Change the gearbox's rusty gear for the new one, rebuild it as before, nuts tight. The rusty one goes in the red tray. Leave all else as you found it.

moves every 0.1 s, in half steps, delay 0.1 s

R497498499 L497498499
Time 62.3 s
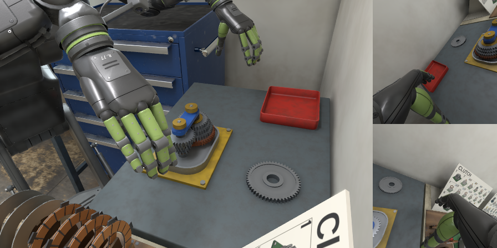C534 R480563326500600500568500427096t515488623i521606624m504606625r487607622l472604602e396533307 L529575430500600500432500573096t515512623i521394624m504394625r487393622l472396602e462545500

R497492499 L497492499
R497480499e503484501 L498480501e500484500
R496472502e501472502 L498470501e498472501
R498474501e501474502 L497472499e498472501
R497488499
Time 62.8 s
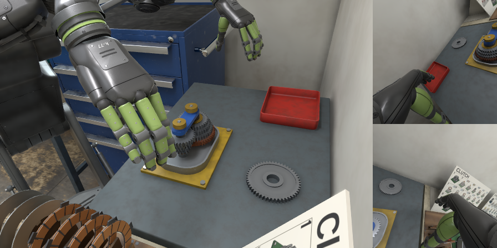C534 R480559326500600500568500427096t515488623i521606624m504606625r487607622l472604602e396529307 L529571430500600500432500573096t515512623i521394624m504394625r487393622l472396602e462541500

hold
hold
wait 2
R496498500
R495498498 L496496497 B500500501
R493498495500502500500 L497496495 B500500503
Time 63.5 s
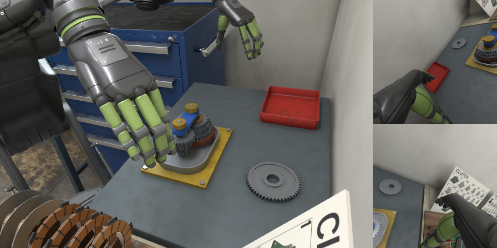C534 R480558326500600500568500427096t515488623i521606624m504606625r487607622l472604602e396528307 L529570430500600500432500573096t515512623i521394624m504394625r487393622l472396602e462540500

R490498494 L498498492500502500500 B501500505
R487498493500502500500 L498498487500504500500 B501500507
R486498489500504500500 L498498483500504500500 B501500508
R483498488500504500500 L499496480500504500500 B502500510
R480498488499504498500 L498496479499506498500 B502500512
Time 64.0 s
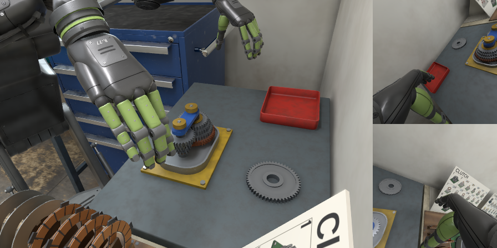C534 R479558326500600500568500427096t515488623i521606624m504606625r487607622l472604602e397528305 L529570430500600500432500573096t515512623i521394624m504394625r487393622l472396602e462539501

R478498484500506500500 L498496474499506498500 B502500514
R473498482500506500500 L496498471500506500500 B502501516
R472498481500508500500 L497498468500506500500 B503501517
R472498481500508500500 L499498467500506500500 B503500518
R471498479500508500500 L498498465500508500500 B503500519
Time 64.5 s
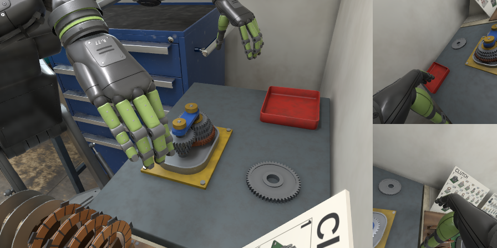C534 R479558326500600500568500426096t515488623i521606624m504606625r487607622l472604602e399529302 L529570430500600500432500573096t515512623i521394624m504394625r487393622l472396602e464537503

R468498476500508500500 L496496462500508500500 B503500520
R465498475500508500500e476510488 L498496461499508498500 B503500521
R466498477500508500500 L497496459499510498500 B503500522
R465498475500510500500 L496496457498510501500 B503501523
R465498475500510500500 L498498456498510501500 B503501523
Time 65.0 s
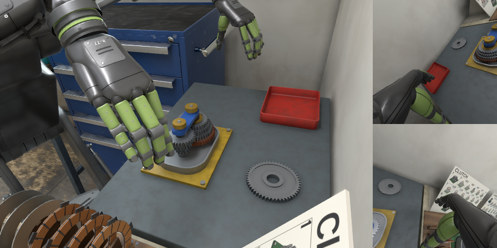C534 R479558325500600500568500427096t515488623i521606624m504606625r487607622l472604602e402530298 L529570429500600501432500574096t515512623i521394624m504394625r487393622l472396602e466532506

R464498473501510502500 L498498456500510500500 B503501524
R464498473501508502500 L498496456499508498500 B504500524
R464498473500508500500 L498496456499508498500 B504500523
R466498472500510500500 L498498456500510500500 B503500523
R466498472500510500500 L497496459500510500500 B503500523
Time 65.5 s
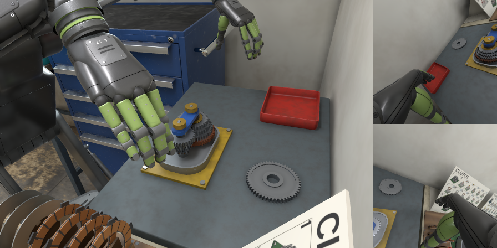C534 R479559326500600500568500427096t515488623i521606624m504606625r487607622l472604602e406531294 L529570430500600501432500573096t515512623i521394624m504394625r487393622l472396602e468525509

R466496477500508500500e476508488 L498496461497508499500 B503500522
R466498477500508500500 L499498462497508499500 B503501521
R469498478500508500500 L499498462500508500500 B503501520
R470498477500508500500 L497496463500508500500 B503500520
R473498478500508500500 L498496465500508500500 B503500518
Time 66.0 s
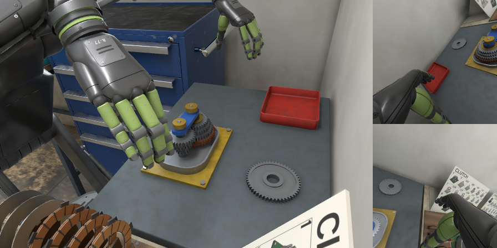C534 R479558326500600500568500427096t515488623i521606624m504606625r487607622l472604602e410532291 L529570430500600500432500573096t515512623i521394624m504394625r487393622l472396602e467530508

R472498481500508500500 L497496468500508500500 B503500517
R476498483500506500500 L497498472499506498500 B502500515
R478498484500504500500 L498498474499504498500 B502500514
R479498486500504500500 L497498477500504500500 B502501513
R483498488500504500500 L499496480500504500500 B502501511
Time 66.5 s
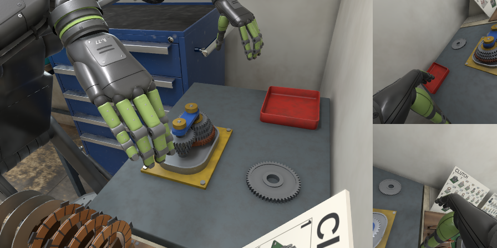C534 R479558326501600500568500427096t515488623i521606624m504606625r487607622l472604602e413532288 L529570430500600500432500573096t515512623i521394624m504394625r487393622l472396602e466536506

R486498489500504500500 L499498485500504500500 B501500509
R488498490 L498498487 B501500507
R489498492500502500500 L496496488500502500500 B501500505
hold
hold
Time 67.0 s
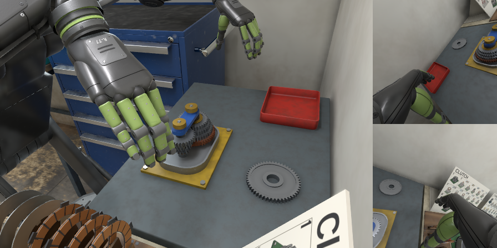C534 R479558326500600500568500427096t515488623i521606624m504606625r487607622l472604602e415532287 L529570430500600500432500573096t515512623i521394624m504394625r487393622l472396602e466538505

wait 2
R497498499 Lr500503501
Li501500500m501500500r500525500l501510505
Li502500500m502500500r501555484l504540505
Li502500500r502558458l507562483
Lr502537446l506551456
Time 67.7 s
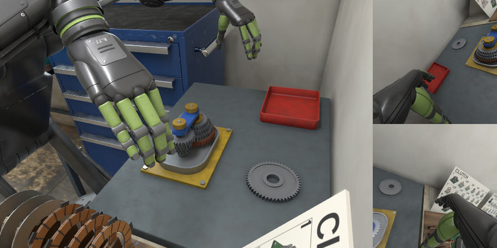C534 R479558326500600500568500427096t515488623i521606624m504606625r487607622l472604602e415532287 L529570430500600500432500573096t515512623i522395624m505394625r488423620l473411609e466538505

Lr501512463l503523457
Lr501501485l500502476
Lr501500496l500499492
Ll500500496
Rr500498500 Lr500500499
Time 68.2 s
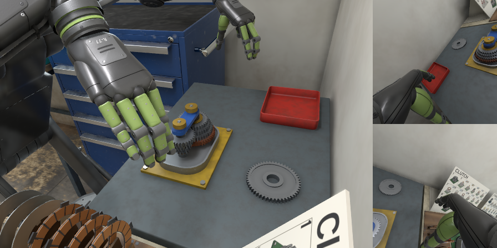C534 R479558326500600500568500427096t515488623i521606624m504606625r487607622l472604602e415532287 L529570430500600500432500573096t515512623i523394624m506394625r490460567l478461562e466538505

Ri501500500m501500500r500475500l501490505
Ri502500500m502500500r501445484l504460505
Ri502500500r502441458l507438483
Rr502463446l506449456
Rr501488463l503477457
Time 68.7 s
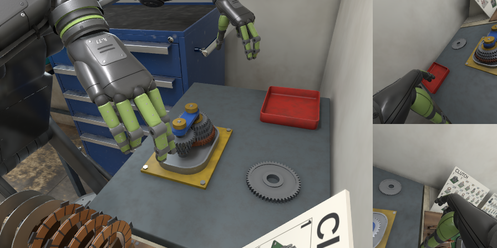C534 R479558326500600500568500427096t515488623i523605624m506606625r488552604l476562606e415532287 L529570430500600500432500573096t515512623i523394624m506394625r490460566l478461560e466538505

Rr501499485l500498474
Rr500501497l500500494
Rr500500499l501500498
Rr500500499l501500498 L497496495
L495496485498502501500
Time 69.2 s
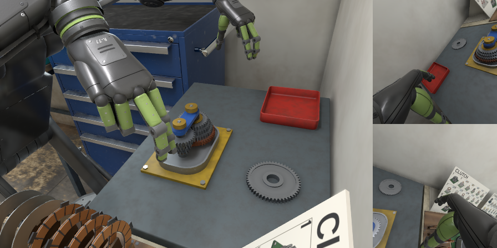C534 R479558326500600500568500427096t515488623i523606624m506606625r490540567l479538562e415532287 L529570430500600500432500573096t515512623i523394624m506394625r490460566l478461560e466538505

L493494472497502499500e512498492
L492490462496504500500e517494489
L486488451493506499500e521494485
L483486439493506499500e526494480
L478484430493508499500e532490475
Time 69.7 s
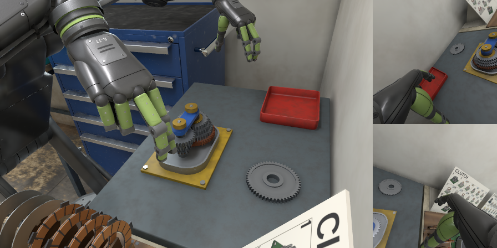C534 R479558326500600500568500427096t515488623i523606624m506606625r490540566l479539560e415532287 L528569421500600496434502575096t515512623i523394624m506394625r490460566l478461560e470538502

L475480425491510500500e535486471
L469480421492510502500e538482469
L465480422494510501500e539476467
L460480422494512501500e539472467
L457480425496512500500e541466466
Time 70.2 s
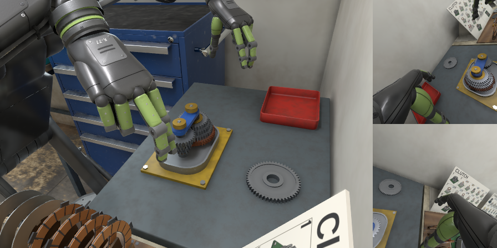C534 R479558326500600500568500427096t515488623i523606624m506606625r490540566l479539560e415532287 L521565401498600490441507580096t515512623i523394624m506394625r490460566l478461560e479533494

L455484433497512499500e539460467
L454484440497512499500e536454468
L457488450500510500500e533450468
L460494462504508500500e530448471
L462496470504508500500e527442473
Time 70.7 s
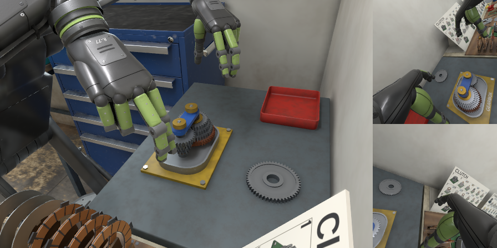C534 R479558326500600500568500427096t515488623i523606624m506606625r490540566l479539560e415532287 L510561383497599489450509586096t515512623i523394624m506394625r490460566l478461560e489522486

L468498481506506499500e521444476
L474500489507504496500e517448480
L480502497507502496500e512448485
L485502501506500499500e510448484
L489502505506500499500e507458487
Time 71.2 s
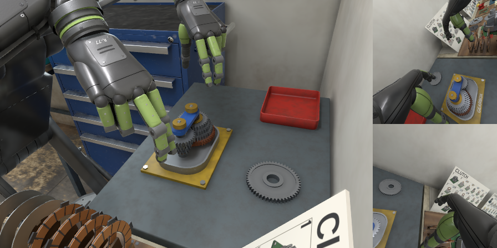C534 R479558326500600500568500427096t515488623i523606624m506606625r490540566l479539560e415532287 L502561379499600495454504589096t515512623i523394624m506394625r490460566l478461560e495507479

L493504508506498499500e504464489
L495500507505498497500e503470492
L496500506e501480493
L497500504502500499500e501488493
hold
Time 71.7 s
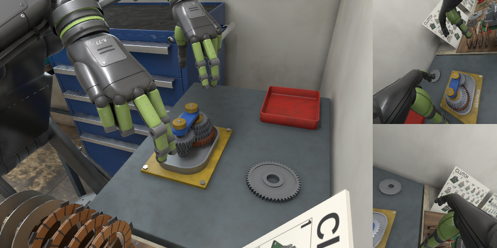C534 R479559325500600500568500427096t515488623i523606624m506606625r490540566l479539560e415532287 L501562380500600499453501589096t515512623i523394624m506394625r490460566l478461560e496498477

hold
hold
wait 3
L496498502
L497496504
L496496502
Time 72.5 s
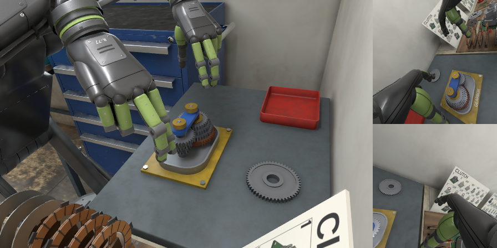C534 R479558326500600500568500427096t515488623i523606624m506606625r490540566l479539560e415531287 L501562380500600500453500589096t515512623i523394624m506394625r490460566l478461560e496497477

hold
hold
L498498501
R497498499500498500500 L497502499t500492501i500511501m500508500
R492498493500492500500 L494516492t500488501i500515501m500512500
R485498488500484500500e471480474 L489532483t500487501i501513500m500512500
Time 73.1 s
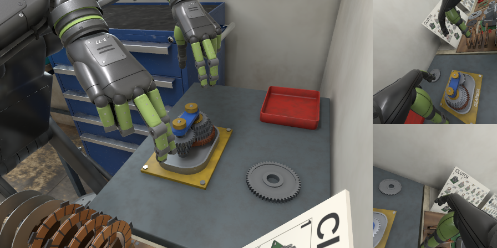C534 R479558325500600500569500428096t515488623i523606624m506606625r490540566l479539560e414531287 L501563380500600500453500589092t515508624i523402626m506398625r490460566l478461560e496497477

R479498481500476500500e454472463 L486546476t500488500i501511500m500512500
R477498476500470500500e443472462 L484550472501500502500t500487500i500512500m500512500
R476498474500468500500 L488540477t500488500i500512500m500512500
R476498474500466500500 L493526486t500489500i500505500m500511500
R477498476500466500500 L495510496t500496500i500504500m500505500
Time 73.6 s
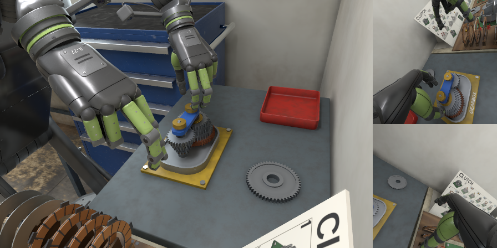C534 R474559319500600500585500447096t515488623i523606624m506606625r490540566l479539560e402525278 L498574374499600501454499589053t515488624i524421625m506418625r490460566l478461560e498504470

R475498477500468500500 Lt500497500m500504500
R476498479502468499500 Lt500499500
R480498479502472499500e441490490 Lt501489498i499506499m500506498r500500498l501499498
R485498483500480500500 Lt500498500i500502500m500501500r499500500l501500499
R491500491500486500500 Lt500501500i500499500r500500501
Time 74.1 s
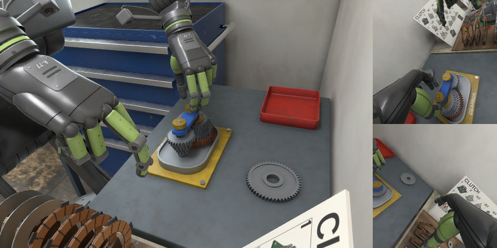C534 R468559313500600500596500473096t515488623i523606624m506606625r490540566l479539560e384521273 L498575374499600500454499589038t516479624i523427625m506426624r490460565l479461559e498505469

R496498497 Lr500500501l500500501
hold
hold
R496498502
hold
hold
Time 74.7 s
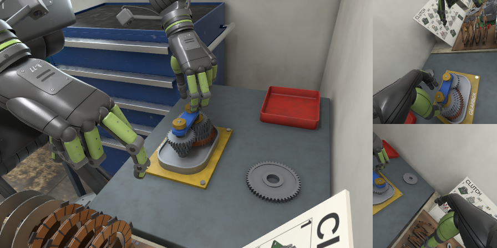C534 R468559312500600500598500478096t515488623i523606624m506606625r490540566l479539560e381520273 L498575374499600500454499589043t515483624i523424625m506424625r490460566l479461560e498505469

hold
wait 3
L500506504501498497500t500497500i500502500m500502500
L501512506t500488500i500512500m500512500
L500516504t500488500
L500514504t500489500i500511500m500511500
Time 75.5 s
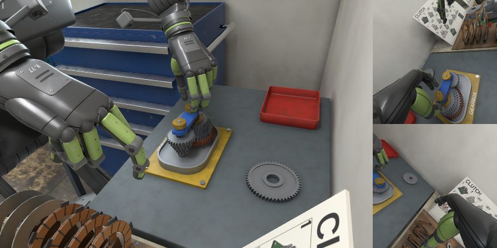C534 R467559312500600500597500478096t515488623i523606624m506606625r490540566l479539560e381520273 L498577374500600501453500588036t515479624i524428625m506428626r490460566l479461560e498506469

L499508503t500495499i500503499m500503499l500500499
Lt501485496i499507498m500506497r500500497l500500497
Lt503475491i498511496m500510495l501500497
Lt503474490i498512496m500511495r500500497
Lt503473490i498514496m500513495r500500497l501499497
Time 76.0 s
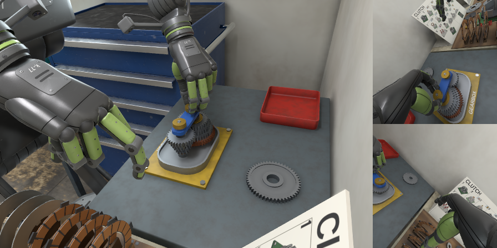C534 R467559312500600500597500478096t515488623i523606624m506606625r490540566l479539560e381520273 L498579375500600501453500588020t515471624i524436625m506436625r490460564l479461557e498508469

hold
L498500501500494500500r500500497
L498500501500464500500r500500497l500500498
L499502503500430500500e505526466
L499502503500414500500t504473490r500499497l500500498
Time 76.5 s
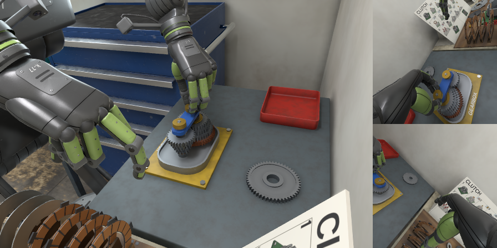C534 R468559312500600500597500478096t515488623i523606624m506606625r490540566l479539560e381520273 L498579375500600501444500583019t515470624i524436625m507436625r490460560l479460554e498509468

L499502503500410500500
L499502503502410499500
L499502503502408499500r499499499l500499499e498532416
L499502503502410499500
L499502503502416499500e491520424
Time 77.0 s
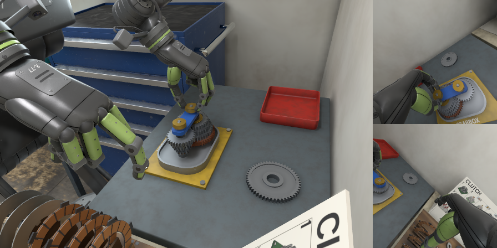C534 R467559312500600500597500478096t515488623i523606624m506606625r490540566l479539560e381520273 L498579374500600500401500516019t515471624i524436625m507437625r490459557l479460552e499518450

L500500504502446499500t505473490r500498499l500499499
hold
L500502504
hold
hold
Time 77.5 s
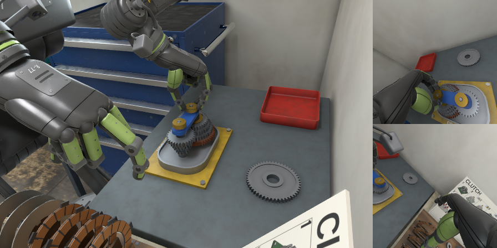C534 R467559312500600500597500478096t515488623i523606624m506606625r490540566l479539560e381520273 L498579374500600500403500476019t516471624i524436625m507437625r490457556l478458551e497521440

hold
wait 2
L496502502t502479493i498510497m499509497e500496496
L491502500t501493498i499503499m500503499e500488487
L481504498t500501500i500499500m500499500e501486484
L472506498t500504500i500498499m501498499e499490480
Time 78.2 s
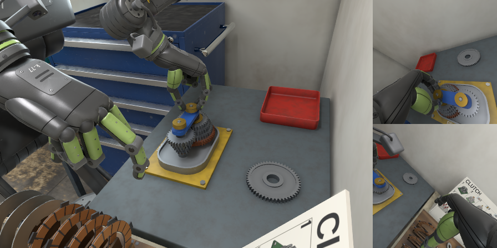C534 R468559312500600500597500478096t515488623i523606624m506606625r490540566l479539560e381520273 L498579374501600500403501476020t516470624i524435626m506436625r490457556l478458551e498519439

L465506511t500507500i500497499m500497499e501490493
L461504524t500512500i499493499m500493499r500502504l500502504e503484501
L459504525t499509500i497498499m500494499r500501503l500501503e504478498
L460504518m500494500r500502507l501502506e503472487
L465502502i497510499m500499500r500501504l501500503e498474474
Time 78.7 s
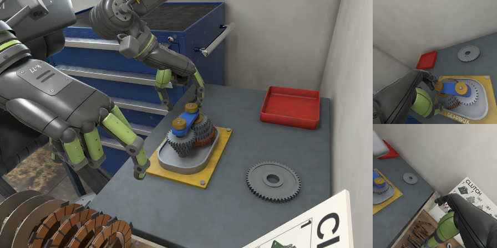C534 R468559312500600500597500478096t515488623i523606624m506606625r490540566l479539560e380520273 L491579377501600500403501476046t516480624i525414625m507425625r490458559l478460553e498514438

L471500483i499512499r500500504l500500503e494476462
L484498468i500511499r500500502l500500502e493480459
L495498455i500508500r500500502
L508498453i501502501r500500502
L517498458i502499501r500500502l501500501
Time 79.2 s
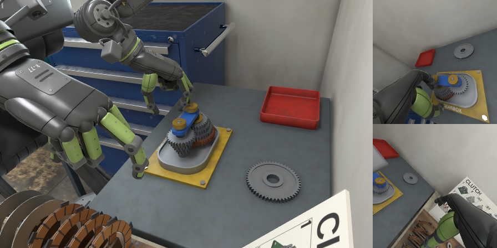C534 R467559312500600500597500478096t515488623i523606624m506606625r490540566l479539560e381520273 L486579373501600501403501475041t515483624i521429624m505425625r490459564l478460558e497509429

L528502468i502496501m502496502r500501501
L533504485m502492503
L531502509i501497500m501490503l500501501
L527500527m501490502
L514498540i500499500
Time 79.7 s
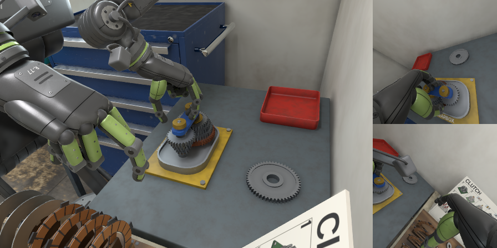C534 R468559311500600500597500478096t515488623i523606624m506606625r490540566l479539560e381520273 L492579366501600500403501476042t515482624i524425625m507426625r490460566l479461559e496509427

L501498551m499495501
L487498554m498501500
L478498545m497505499e504498521
L470500533i498506500m498505499e502496508
R498498501 L466498517i498511499m499504499
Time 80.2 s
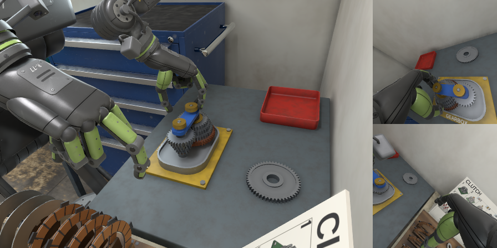C534 R468559312500600500598500478096t515488623i523606624m506606625r490540566l479539560e381519273 L493579376501600500403501476050t515483624i525415626m507419626r490460566l479461560e499508435

L468498498i499513499m500503499
L473498482i499513499
L484498468i500508499
L493498456
L505498457i501498500
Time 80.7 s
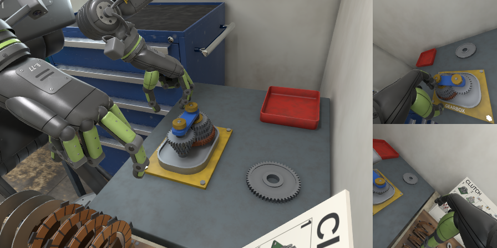C534 R467559312500600500597500478096t515488623i523606624m506606625r490540566l479539560e381520273 L486579375500600500403500476041t515483624i522430625m506423625r490460566l479461560e497509431

L515498459i501495501
L528502468i501495501m503496502
L533504485m502493503
L531504509i500498500m502492503
L528500528m501492502
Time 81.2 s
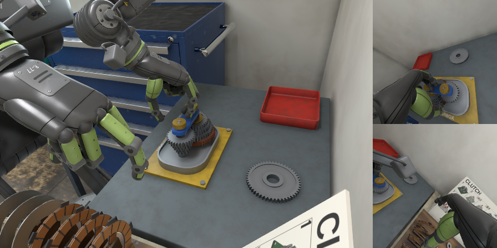C534 R467559312500600500597500478096t515488623i523606624m506606625r490540566l479539560e381520273 L490579365501600501403501476041t515482624i524425625m506428624r490460566l479461560e496509425

L512496541e511490535
L501498551m500495501e510488533
L487498554
L478498545m498505499
L470498533i498506500m498506499
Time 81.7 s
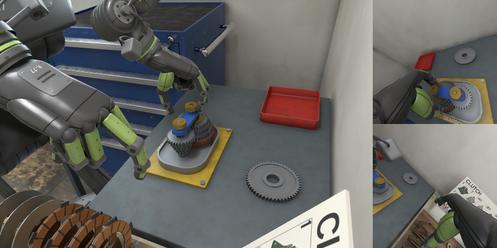C534 R468559312500600500597500478096t515488623i523606624m506606625r490540566l479539560e381520273 L494579374501600499403501476049t515482624i525418626m509417627r490460566l479461560e499508434

L465500520i498511500m498504499
L466498499i499513499
L473498482i500512499
L484498468i500509499
L494498458i501504500
